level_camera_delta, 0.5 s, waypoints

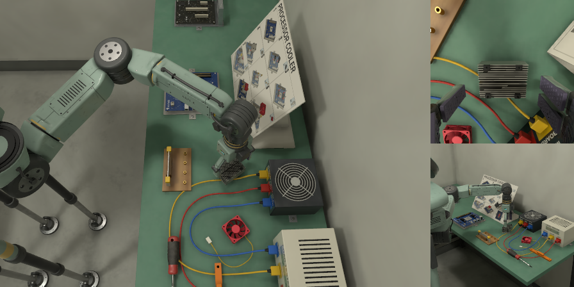R 78 873 415, 0 100 0, 79 0 62, 100. Camera 1745, 3 87 48, 100 -3 0

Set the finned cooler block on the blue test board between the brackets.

R500541501500500499500
